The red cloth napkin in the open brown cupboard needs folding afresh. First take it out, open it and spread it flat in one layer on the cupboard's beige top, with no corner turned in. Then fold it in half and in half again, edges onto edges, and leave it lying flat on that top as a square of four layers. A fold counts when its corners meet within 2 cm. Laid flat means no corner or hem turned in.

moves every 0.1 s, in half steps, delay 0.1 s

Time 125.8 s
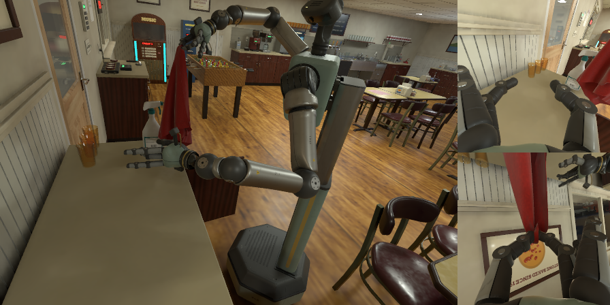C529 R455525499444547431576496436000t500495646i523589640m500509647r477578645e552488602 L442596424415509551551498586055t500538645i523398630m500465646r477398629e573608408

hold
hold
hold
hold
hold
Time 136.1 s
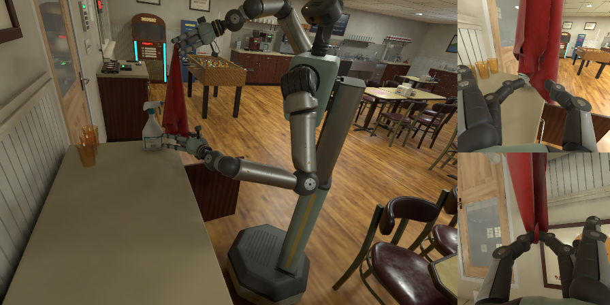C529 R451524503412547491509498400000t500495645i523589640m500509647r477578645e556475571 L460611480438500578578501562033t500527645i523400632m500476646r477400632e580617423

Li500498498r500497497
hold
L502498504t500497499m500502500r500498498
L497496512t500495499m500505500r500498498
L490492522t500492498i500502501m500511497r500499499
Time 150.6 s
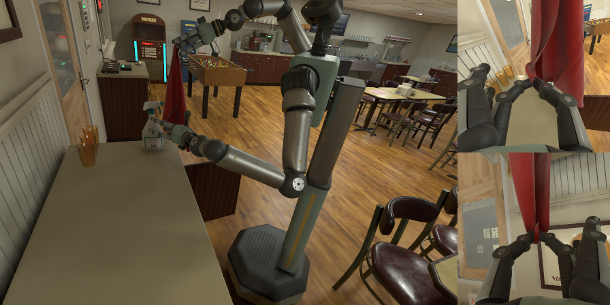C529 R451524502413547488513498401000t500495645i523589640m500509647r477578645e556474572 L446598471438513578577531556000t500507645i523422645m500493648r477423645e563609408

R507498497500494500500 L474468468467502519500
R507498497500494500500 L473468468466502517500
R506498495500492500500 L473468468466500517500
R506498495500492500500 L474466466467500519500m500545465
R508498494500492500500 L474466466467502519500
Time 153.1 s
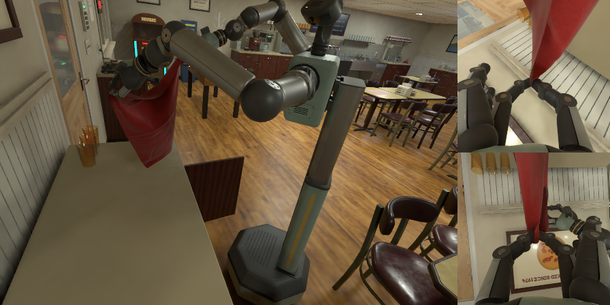C529 R458532489421545458547500412000t500495645i523589640m500509647r477578645e553479583 L406556443424559526525564427000t500506644i523422645m500493649r477423645e521533387

R508504494500494500500 L476464495465506509500
R510504493501494502500 L476466495465508509500e478454525
R508504494499494503500 L474464496464508512500
R506504495 L475466498464506512500
R505504498500496500500 L475464498464506512500
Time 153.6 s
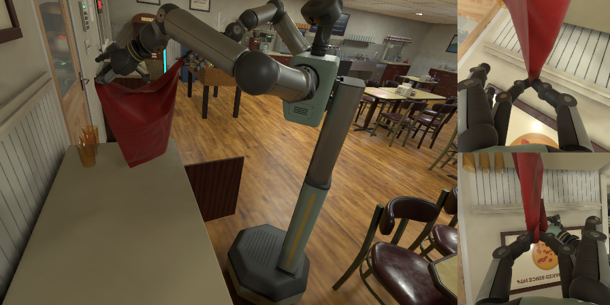C529 R459534486424544453552500415000t500495645i523589640m500509647r477578645e551481584 L397547441419558511514537408000t500506644i523422645m500492649r477423645e516520393

R507502497500496500500 L477466497464506512500
R505500498 L479468496467506510500
R505500498500498500500 L484474498473504508500
R505500498 L490480498481504506500
L496488500
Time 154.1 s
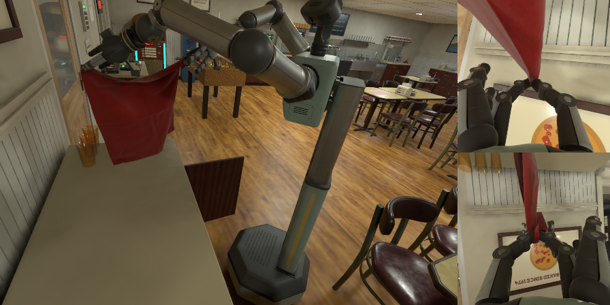C529 R459535485425544451555500416000t500495645i523589640m500509647r477578645e551481584 L390539440415552498507508401000t500505644i523422645m500492649r477423645e513510399

L502494499496500502500
hold
L505498502500500500500
hold
hold
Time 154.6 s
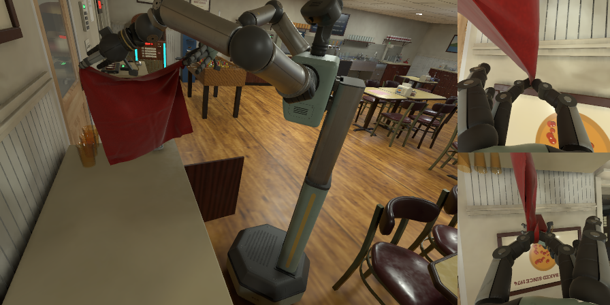C529 R459535485425545451555500416000t500495645i523589640m500509647r477578645e551482584 L389538440414551497506504400000t500505644i523422645m500492649r477423645e512509399

hold
hold
hold
hold
hold
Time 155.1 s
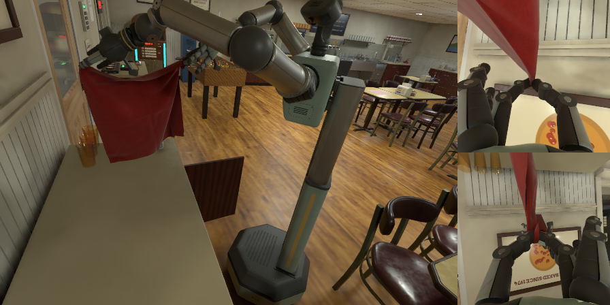C529 R459535485425544451555500416000t500495645i523589640m500509647r477578645e551482584 L389538440414551497506504400000t500505644i523422645m500492649r477423645e512509399

hold
hold
hold
hold
hold
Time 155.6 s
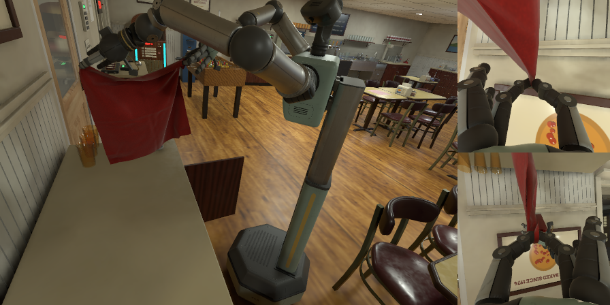C529 R459535485425545451555500416000t500495645i523589640m500509647r477578645e551482584 L389538440414551497506504400000t500505644i523422645m500492649r477423645e512509399

hold
hold
hold
hold
hold
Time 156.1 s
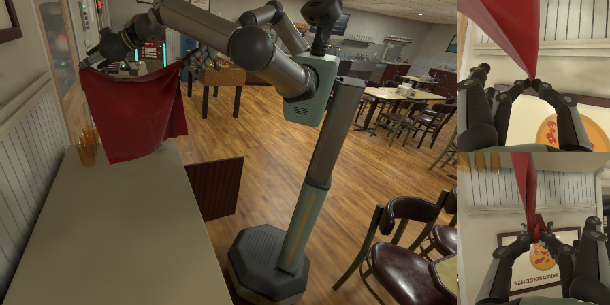C529 R459535485425545451555500416000t500495645i523589640m500509647r477578645e551482584 L389538440414551497506504400000t500505644i523422645m500492649r477423645e512509399

hold
hold
hold
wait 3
Rt500528481
hold
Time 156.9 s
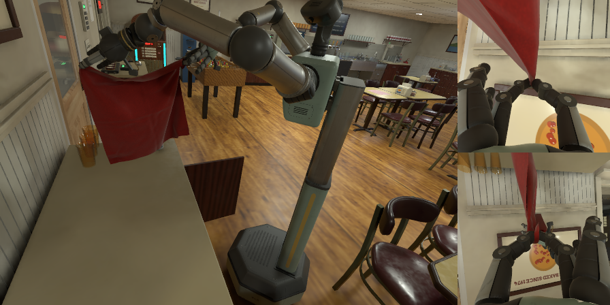C529 R459535485425545451555500416000t500496645i523589640m500509647r477578645e551482584 L389538440414551497506504400000t500505644i523422645m500492649r477423645e512509399

hold
hold
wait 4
R504500500 L503498501
R504516500 L497512497
R505534502 L490528493
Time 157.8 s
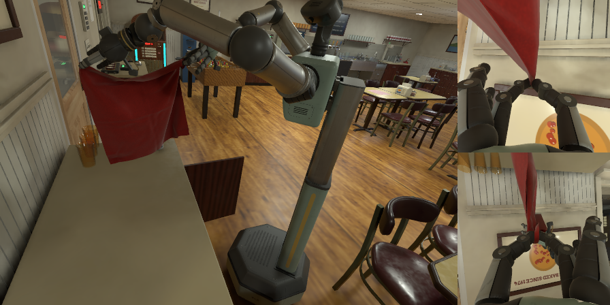C529 R460535485425544451555500416000t500496645i523589640m500509647r477578645e551482584 L389538440414551497506504400000t500505644i523422645m500492649r477423645e512509399

R503542501e483518497 L486538489
R501542502e484516494 L484538489
R504542500e483518497 L487536491
R505538502e484520498 L490530493
R505518502e490512498 L497514497
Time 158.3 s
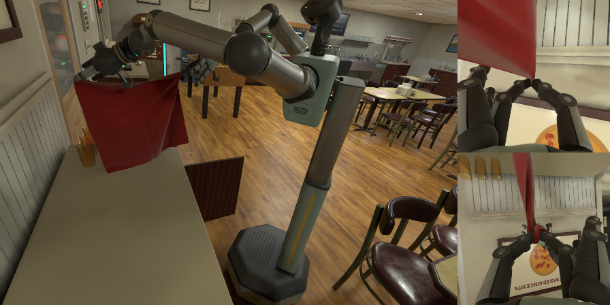C529 R459547485425545451555500416000t500496645i523589640m500509647r477578645e547486584 L384549437414551497506504400000t500505644i523422645m500492649r477423645e511512399

R505504502e495506498
Re497504497
hold
hold
hold
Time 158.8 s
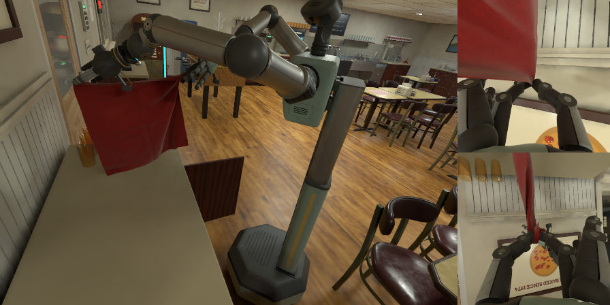C529 R460549485425544451555500416000t500496645i523589640m500509647r477578645e546487584 L384550437414551497506504400000t500505644i523422645m500492649r477423645e510513399

hold
L504498500
hold
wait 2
L503496503
R503496503e502508499 L503494503e495510504
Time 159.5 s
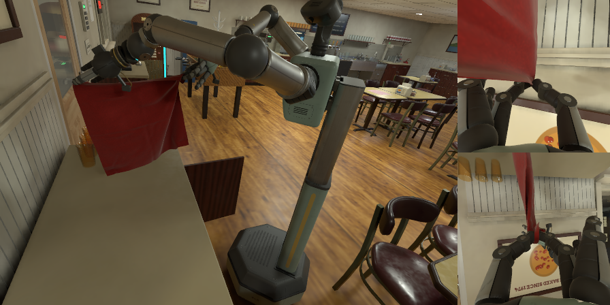C529 R460549485425544451555500416000t500496645i523589640m500509647r477578645e546487584 L384550436414551497506504400000t500505644i523422645m500492649r477423645e510514399

Re504514500 Le496516506
Re508520499 Le497518508
Re508522499 Le498516510
Re510526498 Le498520510
Re510526498 Le499520512
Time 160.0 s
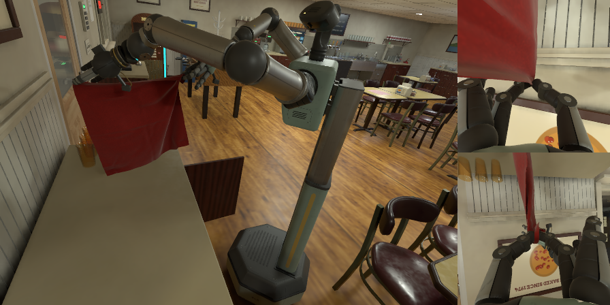C529 R459549485425545451555500416000t500496645i523589640m500509647r477578645e548490584 L384550437414551497506504400000t500505644i523422645m500492649r477423645e510517400

Re510528498 Le497520512
R504496500e510528498 L504496500e497520512
Re510526498 Le499518512
Re507522497 Le498516510
R504498500e505518498 L503498503e496512511
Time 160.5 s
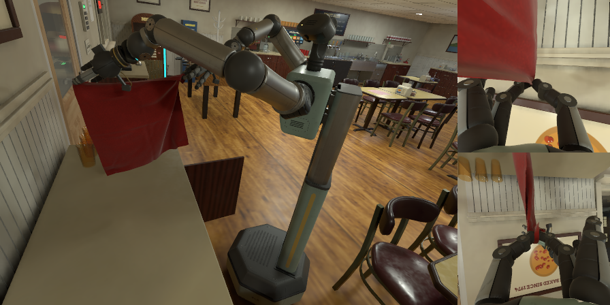C529 R459549485425545451555500416000t500496645i523589640m500509647r477578645e552497584 L384550436414551497506504400000t500505644i523422645m500492649r477423645e511523402

Re501514497 Le497508508
L504500500
hold
hold
hold
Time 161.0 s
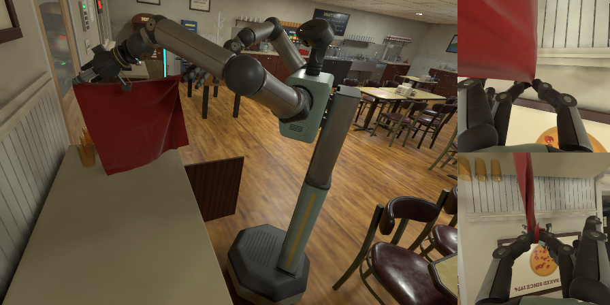C529 R459548485425544451555500416000t500496645i523589640m500509647r477578645e553499584 L384550436414551497506504400000t500505644i523422645m500492649r477423645e511525403

hold
R509500491497492503500 L507498492
R515502480495484504500 L512500484
R516502473494480505500 L515500476499498503500
R518502468494478505500 L517500470
R520504467494478505500 L518500466
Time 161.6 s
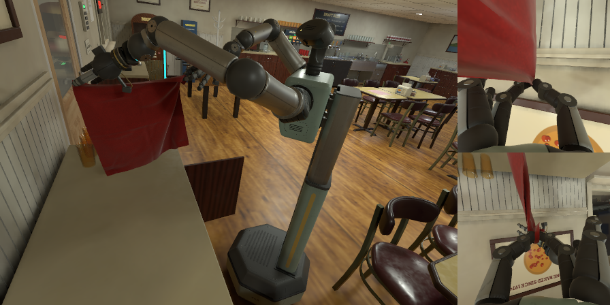C529 R461549481429541443562499422000t500495645i523589640m500509647r477578645e551502586 L385550433414550496507504400000t500505644i523422645m500492649r477423645e512527400

R520502467494478505500 L518500466498498501500
R518502468492478506500e484524503 L518500468
R517502470492478506500e483524501 L519500469498498501500
R519502469494478505500 L518500468
R518502468494478505500 L518500468499498503500
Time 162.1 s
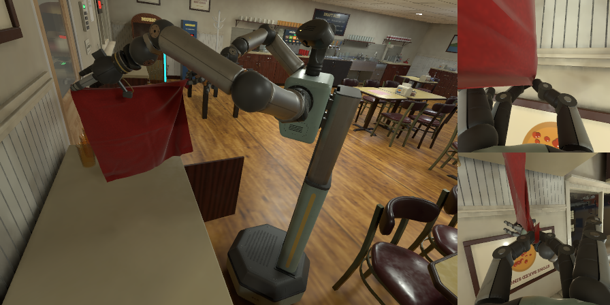C529 R466550471441534427577497436000t500495645i523589640m500509647r477578645e547507588 L389551424413550494508503400000t500505644i523422645m500492649r477423645e516533395

R518504468494478505500 L518502468
R518504468494478505500 L518500468498498501500
R518502468492478506500 L518498466498498501500
R517502468492480506500 L518500468498498501500
R518502468494478505500 L518500468499498503500
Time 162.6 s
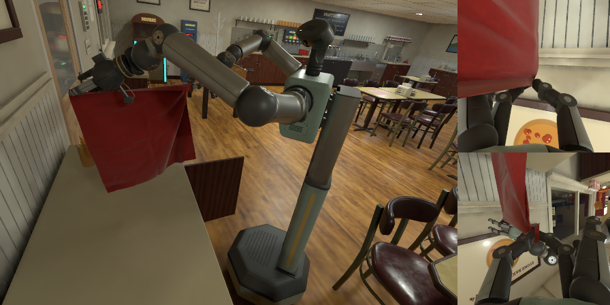C529 R470551461455527415588498453000t500495645i523589640m500509647r477578645e541515588 L393552414413549493509502400000t500505644i523422645m500492649r477423645e520541390

R518502468494478505500 L517500468497498503500
R518502468494478505500 L517500468
R518502468494480505500 L517500470498498501500
R516502473494482505500 L516500477
R514502478495484502500 L512498484
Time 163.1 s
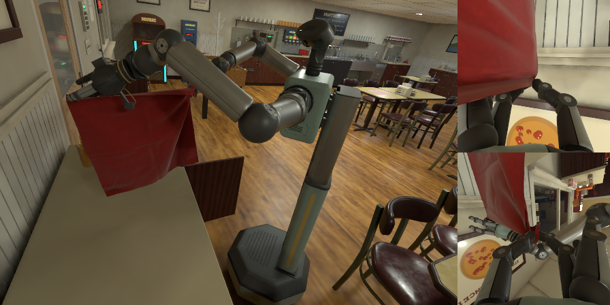C529 R474552452472520406596500472000t500495645i523589640m500509647r477578645e536523584 L397553405412547491511501401000t500505644i523422645m500492649r477423645e522550386

R510498489496490502500e492512482 L507496492
hold
R505498502 L505498502
hold
hold
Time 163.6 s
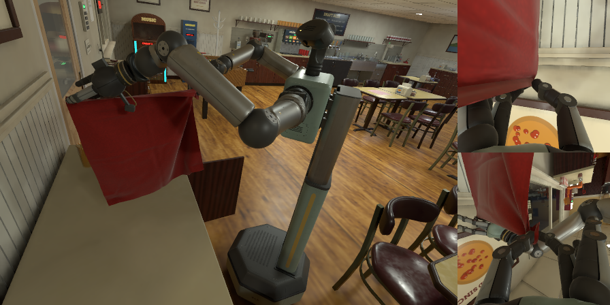C529 R476552449479517404598500479000t500495645i523589640m500509647r477578645e534526582 L398553403412547490511500401000t500505644i523422645m500492649r477423645e523552386

hold
hold
hold
hold
hold
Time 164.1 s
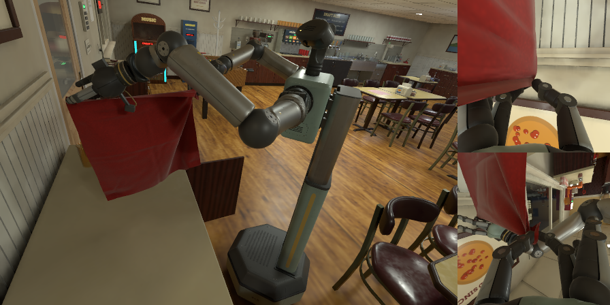C529 R476552449479517404598500479000t500495645i523589640m500509647r477578645e534526582 L398553403412547490511500401000t500505644i523422645m500492649r477423645e523553386

hold
hold
hold
hold
hold
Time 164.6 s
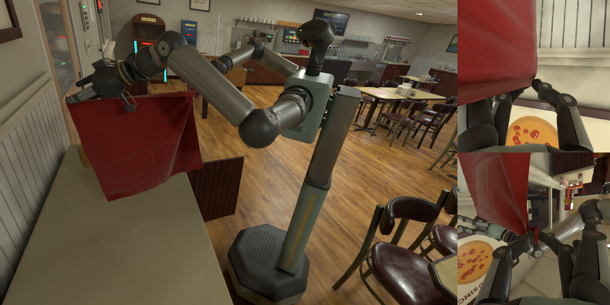C529 R476552449479517404598500479000t500495645i523589640m500509647r477578645e534526582 L398553403412547490511500401000t500505644i523422645m500492649r477423645e523553386

hold
hold
hold
hold
hold
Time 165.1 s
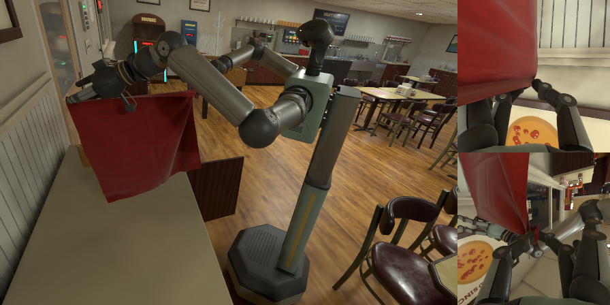C529 R476552449479517404598500479000t500495645i523589640m500509647r477578645e534526582 L398553403412547490511500401000t500505644i523422645m500492649r477423645e523553386

hold
hold
hold
hold
hold
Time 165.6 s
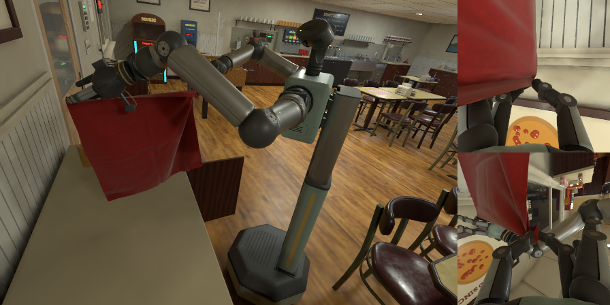C529 R476552449479517404598500479000t500495645i523589640m500509647r477578645e534526582 L398553403412547490511500401000t500505644i523422645m500492649r477423645e523553386

hold
hold
hold
hold
hold
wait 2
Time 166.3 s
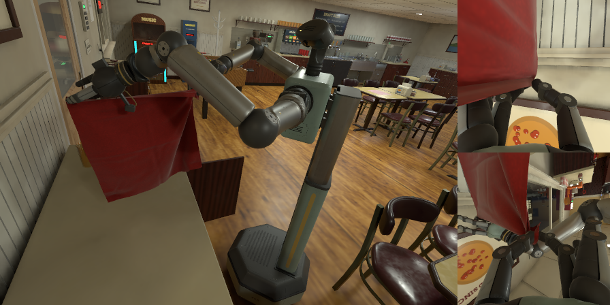C529 R476552449479517404598500479000t500495645i523589640m500509647r477578645e534526582 L398553403412547490511500401000t500505644i523422645m500492649r477423645e523553386

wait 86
R508502490 L512500484
R514506476498502501500 L523504463499502503500
R519512465496502502500 L532508449501504502500
R521514460496502502500 L535512441500504500500
R521514460 L534512439500504500500
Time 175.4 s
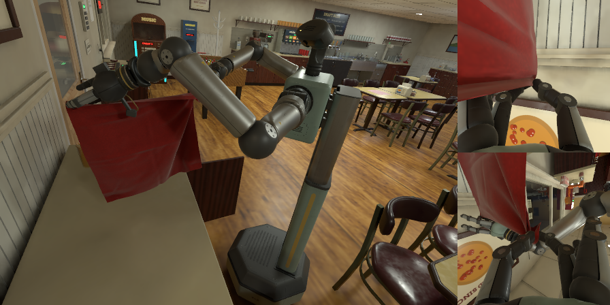C529 R478554444478516404598500478000t500495645i523589640m500509647r477578645e533527579 L402554396412547492510500400000t500505644i523422645m500492649r477423645e524562385

R520512462496502502500 L534512439498504501500
R520512462 L535510441498506501500e513538499
R522514462496502500500 L537512442
R520514462496504500500 L537512440500504500500
R519516465e494512463 L534514443500504500500
